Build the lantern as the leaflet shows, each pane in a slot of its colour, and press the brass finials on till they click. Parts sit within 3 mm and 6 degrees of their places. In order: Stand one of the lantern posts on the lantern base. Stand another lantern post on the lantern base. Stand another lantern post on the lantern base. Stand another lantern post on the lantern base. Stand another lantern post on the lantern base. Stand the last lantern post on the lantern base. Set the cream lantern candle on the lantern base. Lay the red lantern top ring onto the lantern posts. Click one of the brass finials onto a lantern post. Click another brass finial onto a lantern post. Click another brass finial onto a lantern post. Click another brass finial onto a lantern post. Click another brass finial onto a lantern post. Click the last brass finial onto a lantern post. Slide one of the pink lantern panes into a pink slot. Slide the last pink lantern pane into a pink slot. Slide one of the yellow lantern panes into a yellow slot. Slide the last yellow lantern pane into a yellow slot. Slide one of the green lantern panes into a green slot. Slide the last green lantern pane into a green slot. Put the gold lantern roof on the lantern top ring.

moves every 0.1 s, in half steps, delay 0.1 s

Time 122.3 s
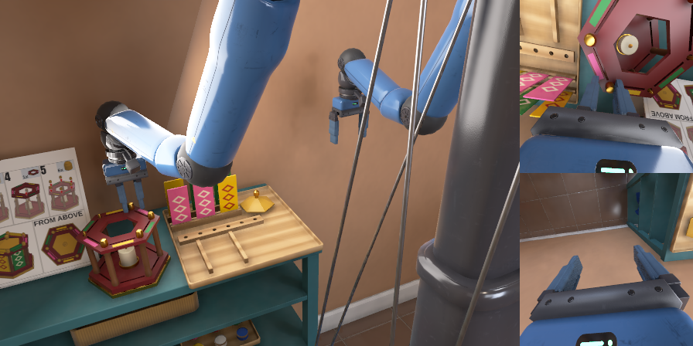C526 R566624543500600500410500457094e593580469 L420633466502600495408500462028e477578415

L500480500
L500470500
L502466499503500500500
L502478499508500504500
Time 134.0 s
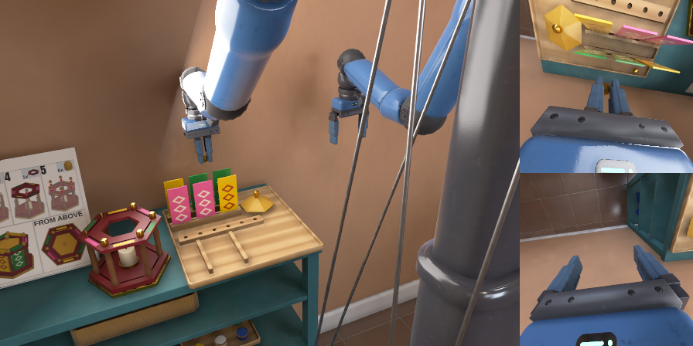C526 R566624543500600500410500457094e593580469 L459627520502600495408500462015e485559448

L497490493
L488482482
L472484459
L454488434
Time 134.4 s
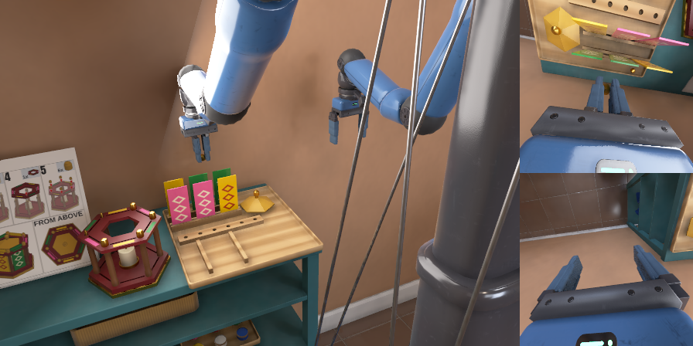C526 R566624543500600500410500457094e593580469 L457625518502600496408500462015e485561447

L444494419
L441498414
L439500415
L439500415
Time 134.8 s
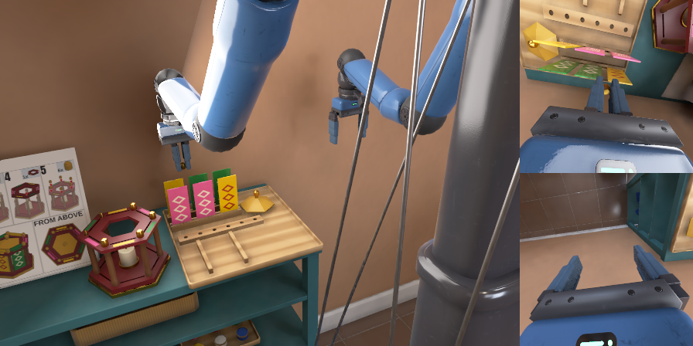C526 R566624543500600500410500457094e593580469 L444624500502600496408500462015e482570434

L441500414
L441500414
L439500415
L439500415
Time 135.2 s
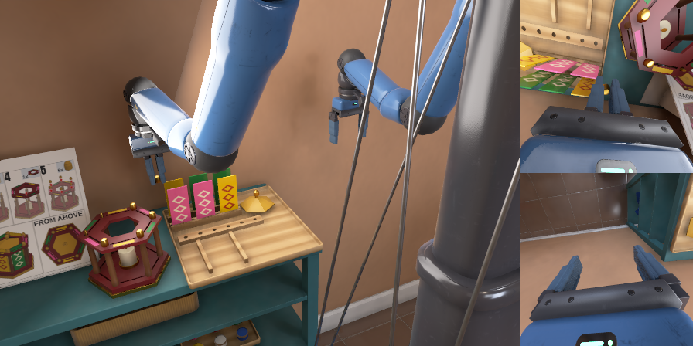C526 R566624543500600500410500457094e593580469 L431624481502600496408500462015e480576423

L439502413
L438502414
L439502415
L440500417
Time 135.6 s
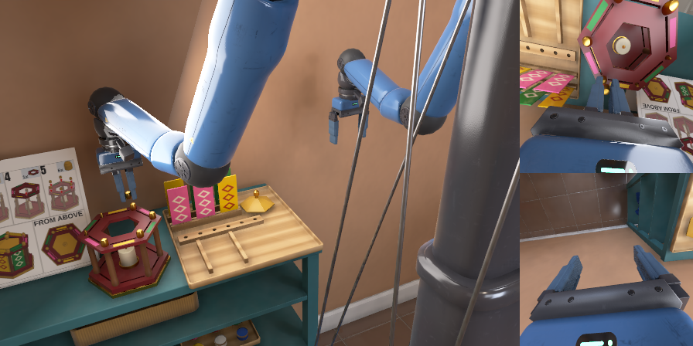C526 R566624543500600500410500457094e593580469 L417624462502600496408501462015e476578414

L442502419
L447504425
L458506439
L468506454
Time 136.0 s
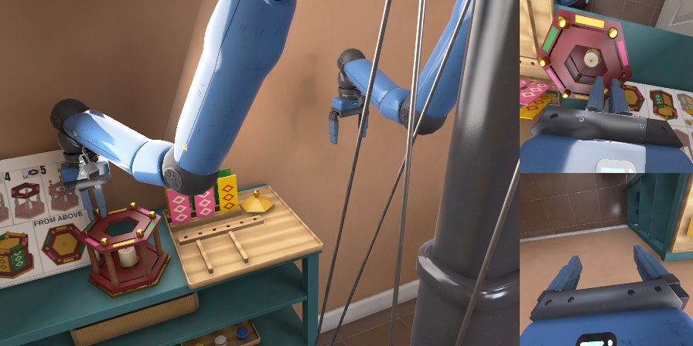C526 R566624543500600500410500457094e593580469 L405625445502600496408500462015e472578408

L479508471
L488508482
L494508492
L497506497
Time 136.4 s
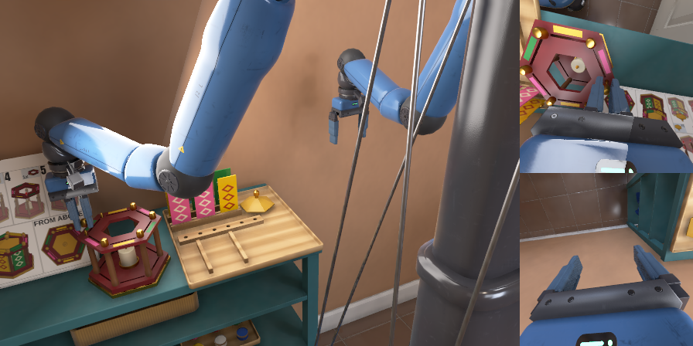C526 R566624543500600500410500457094e593580469 L401627439502600495408500462015e470578405

hold
hold
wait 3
L502506499
L502512499
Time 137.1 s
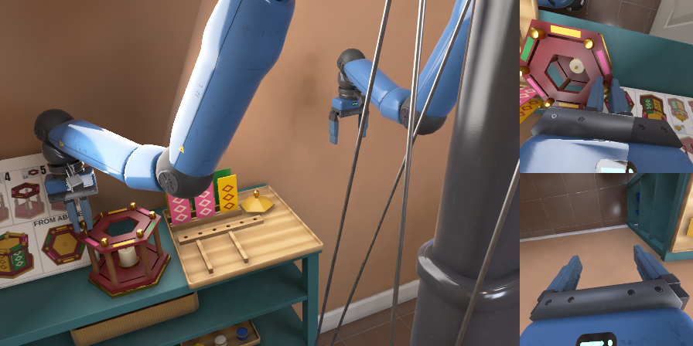C526 R566624543500600500410500457094e593580469 L401628439502600495408500462015e470578405

L502518499
L500520500
L500522500
L500522500
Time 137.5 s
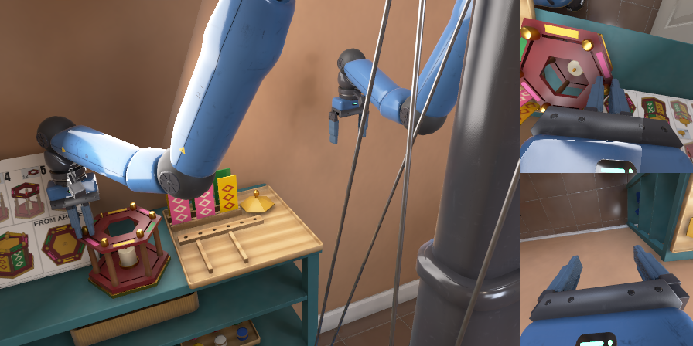C526 R566624543500600500410500457094e593580469 L401632439502600495408500462015e471578405

L502524499
L503532497
hold
hold
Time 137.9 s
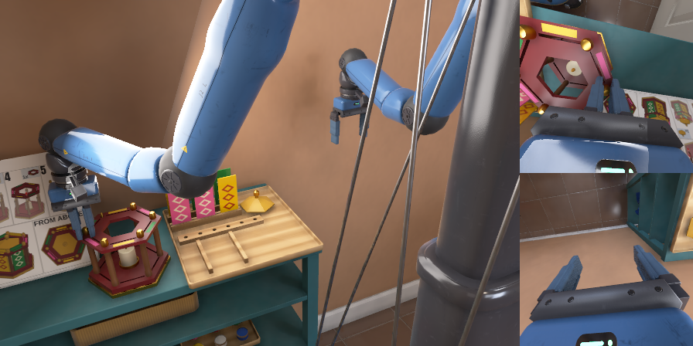C526 R567624543500600500410500457094e593580469 L401633439501600496408499462015e470578405

L500522497
L502516499
L502508499
L502502499497500497513
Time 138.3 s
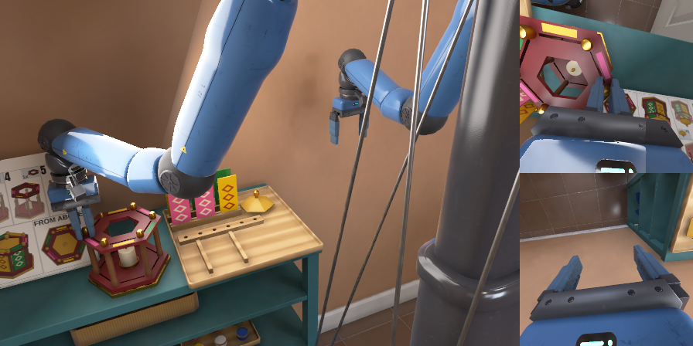C526 R566624543500600500410500457094e593580469 L401633439501600496408500462015e470578405

L502502499499500498500
hold
hold
hold
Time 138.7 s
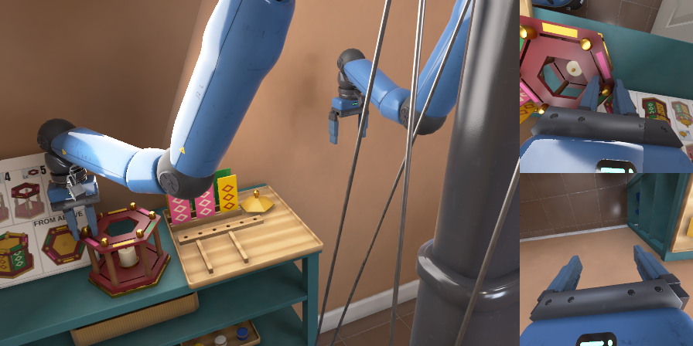C526 R566624543500600500410500457094e593580469 L401633439502600496408500462028e471578405

hold
L499500498
L500492497
L502480499
L500470500
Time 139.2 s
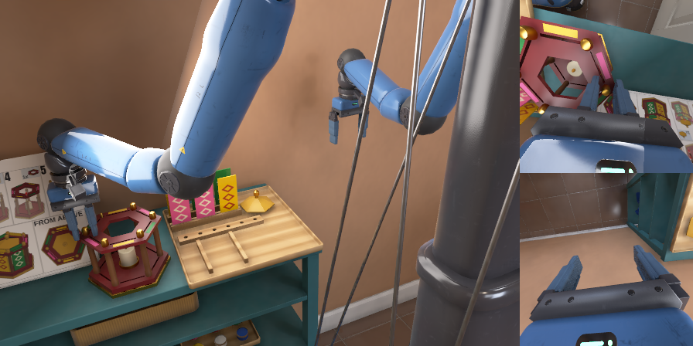C526 R566624543500600500410500457094e593580469 L401632439502600495408500462028e471578405

L500466503503500500500
L497478505508500504500
L498494507512500506500
L498500507511500504500
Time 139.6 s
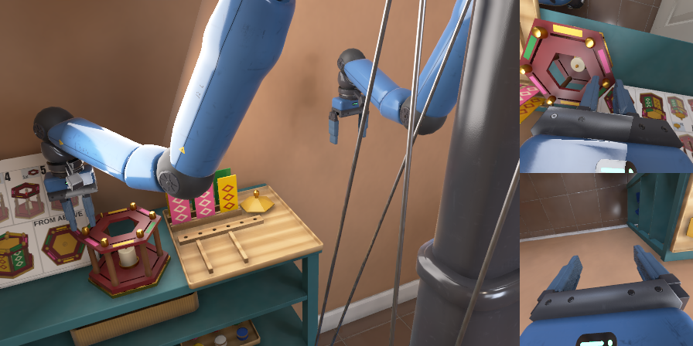C526 R566624543500600500410500457094e593580469 L401626439501600498408500462028e471579404

L497500505508500504500
hold
hold
L501500502500500500472
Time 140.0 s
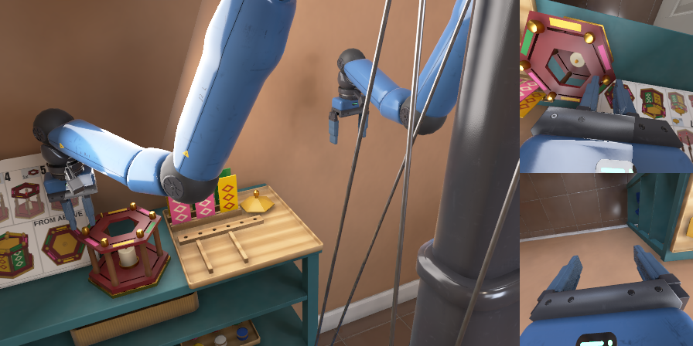C526 R566624543500600500410500457094e593580469 L400626440498600504408500462028e472580403

hold
hold
hold
hold
hold
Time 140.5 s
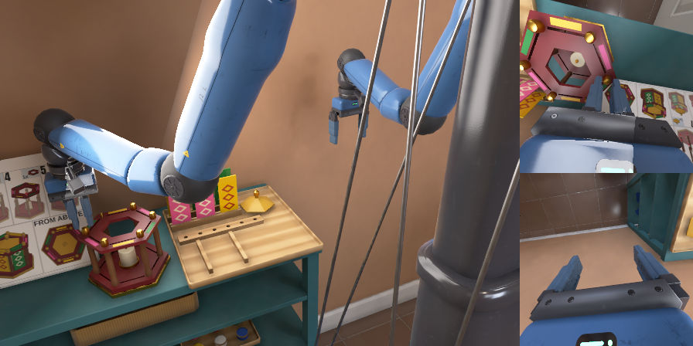C526 R566624543500600500410500457094e593580469 L400626441498600504408500462011e472580403

hold
hold
hold
L499508498
L500516497
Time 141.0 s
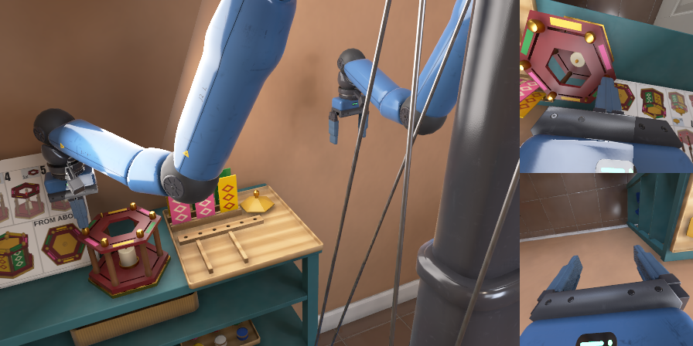C526 R566624543500600500410500457094e593580469 L400626441498600504408500462000e472580403

L502522499
L503526500
L503534500
R496500501 L502540499500500497500
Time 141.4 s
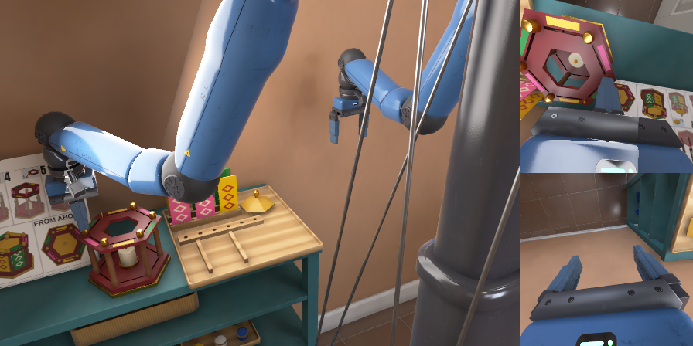C526 R566624543500600500410500457094e593580469 L400628441497600505408499462000e472579403

L500540497
hold
L503540497
hold
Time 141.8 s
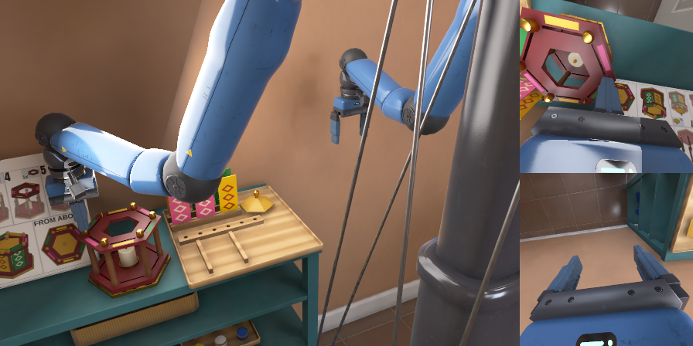C526 R567624543500600500410500457094e593580469 L400628441496600506408499462000e472579403

L504538499
L503524497
L504508499
L506482511
L513456526499500498523
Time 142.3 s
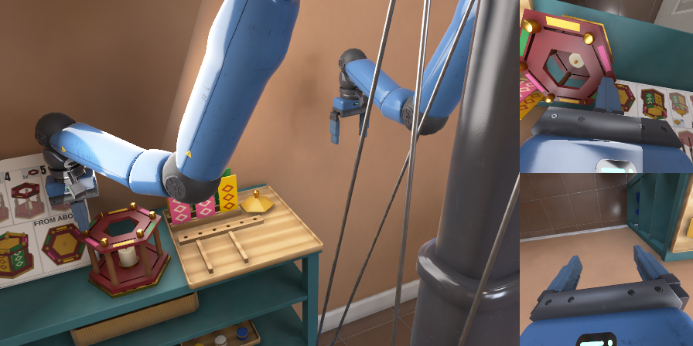C526 R566624543500600500410500457094e593580469 L400628441498600505408500462000e472580403

L528446550497500500500
L541454572496500498500
L547466586495500497500
L546478592493500498500
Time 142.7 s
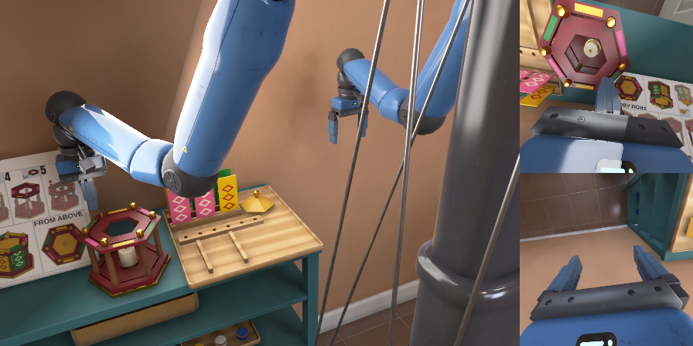C526 R566623543500600500410500457094e592580469 L406619451499600503408500462000e472578408

L544484593
L543486591496500498500
L546484589495500497500
L547482590
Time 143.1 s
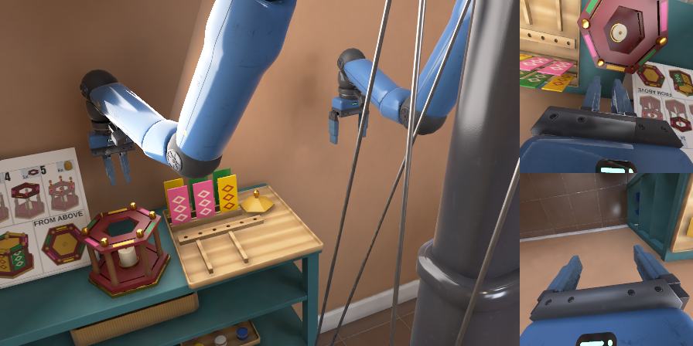C526 R566624543500600500410500457094e593580469 L416615471500600499408499462023e473574419

L547484590497500497500
L547484590495500497500
L543484588
L541486582497500500500
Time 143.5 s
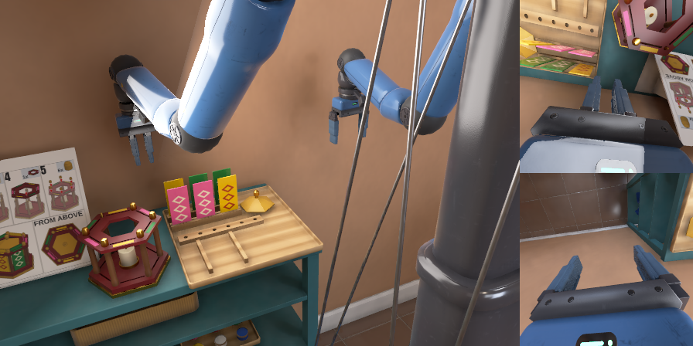C526 R566624543500600500410500457094e593580469 L426611491502600495408500462023e473567432

L533490566497500497500
L525490549
L515492531500500500500
L511496520
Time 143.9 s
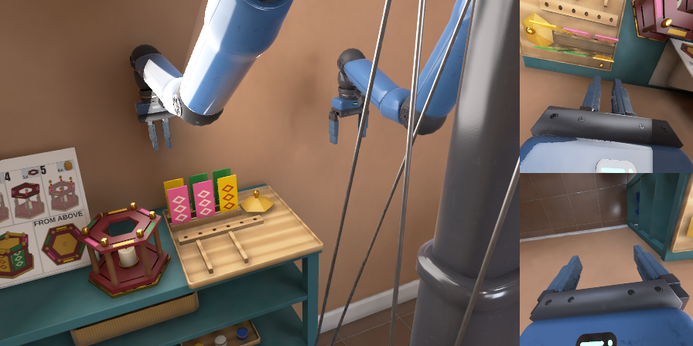C526 R566624543500600500410500457094e593580469 L433609506503600492408500462023e473558443

L507500512
L503500507500500500500
hold
hold
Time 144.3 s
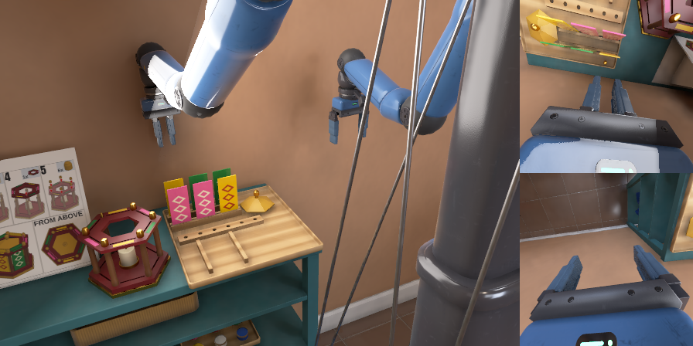C526 R566624543500600500410500457094e593580469 L435608510503600492408500462023e474556446

hold
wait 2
R500502500 L500502500
R500512500e500512500 L500512500e500510500
R500524500e500526500 L500524500e500526500
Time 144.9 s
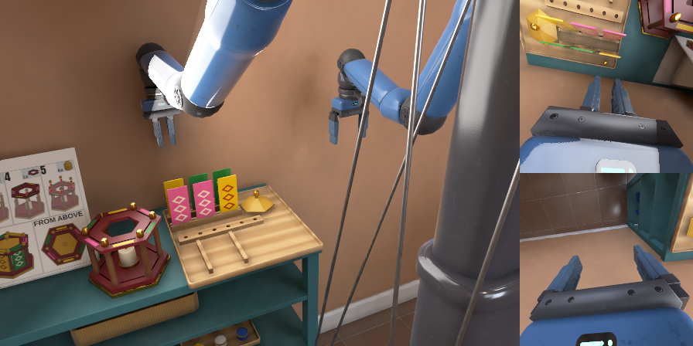C526 R566624543500600500410500457094e593580469 L435609510503600492408500462023e474556446

R502536499e500538500 L500536497e500538500
R500546500e502542499 L500546500e500540500
R500552500e500542497 L500552500e500540500
R500546500e502540499 L500546500e500540500
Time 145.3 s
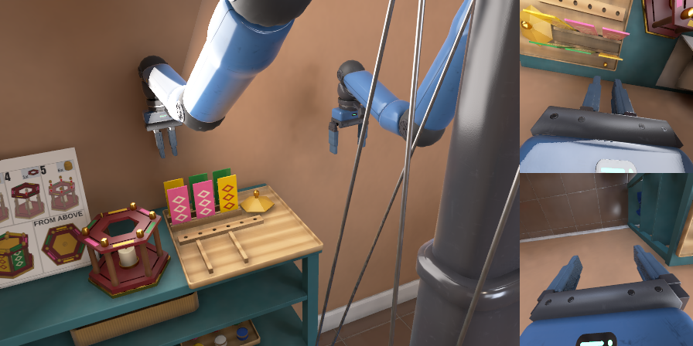C526 R566633543500600500410500457094e593587469 L435618510503600492408500462023e474563446

R500538500e500540500 L502538499e500540500
R499536498e500540500 L500534500e500540500
R500538497e500540500 L500538500e498540501
R502540499e500540500 L500540500e500540500
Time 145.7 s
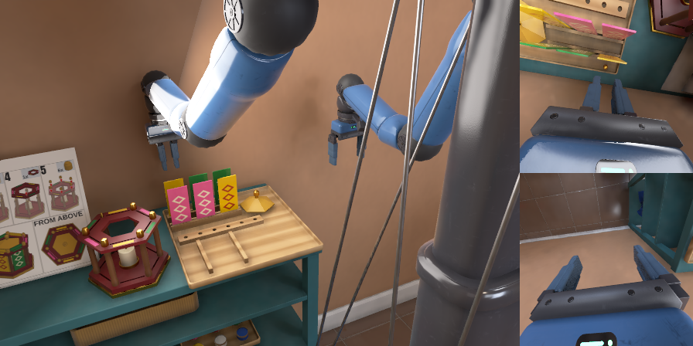C526 R566643543500600500410500457094e593596469 L435627510503600492408500462023e474572446

R500538500e500540500 L500540500e500540500
R500540500e500540500 L500540500e500540500
R500538500e500540500 L500538500e500540500
R500538500e500540500 L500538497e500540500
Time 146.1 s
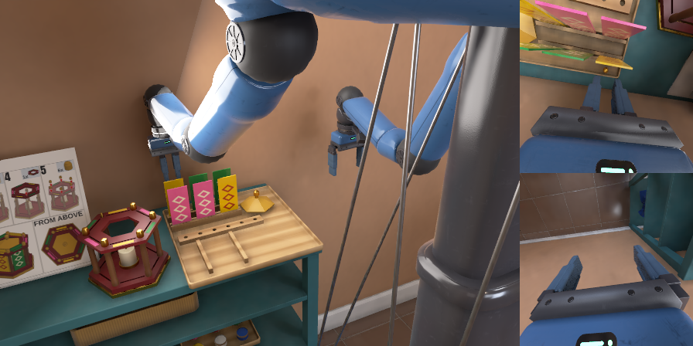C526 R566652543500600500410500457094e593605469 L435636510503600492408500462023e474581446

R500538500e500540500 L500536497e500538500
R500536500e500540500 L500536500e498538501
R502528499e498540501 L500528500e498538501
R500516500e500530503 L500518500e498528501
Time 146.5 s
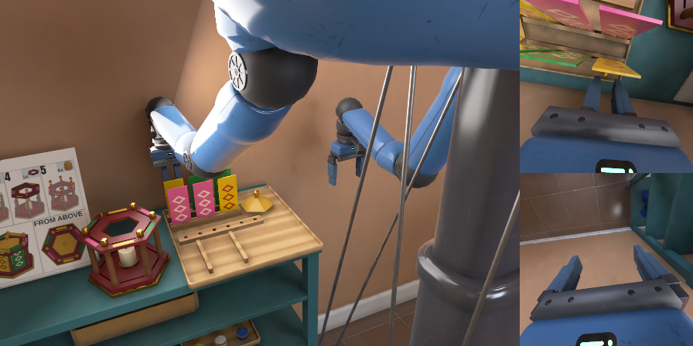C526 R566660543500600500410500457094e593614469 L435645510503600492408500462023e474590446

R500506500
hold
hold
L502500499
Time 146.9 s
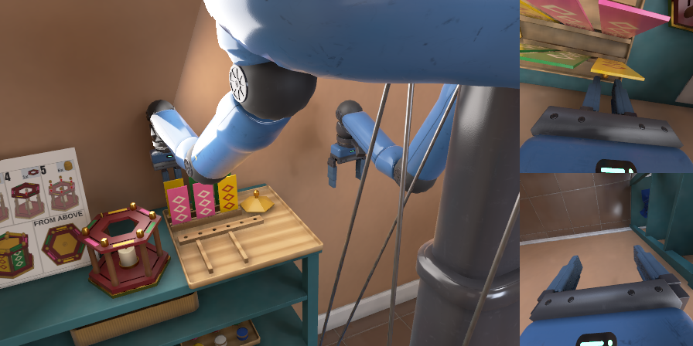C526 R566661543500600500410500457094e593617469 L435646510503600492408500462023e473593446

hold
L500506500
L500520500
L500534497
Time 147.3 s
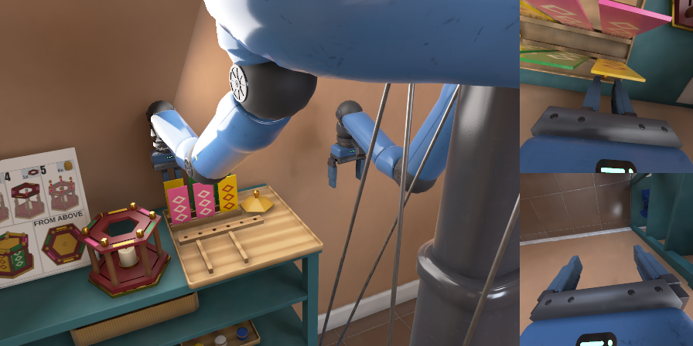C526 R566661543500600500410500457094e593617469 L435647510503600492408500462023e474593446

L500546497
L500552497
L500548500
L500540500
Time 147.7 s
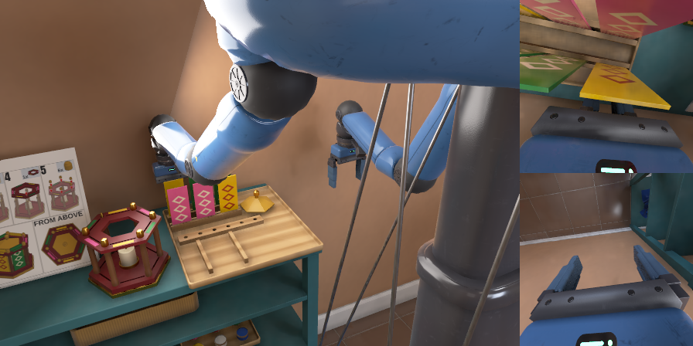C526 R566661543500600500410500457094e593617469 L435657510503600492408500462023e474594445

L500530500
L500520500
L500510500
L500506500
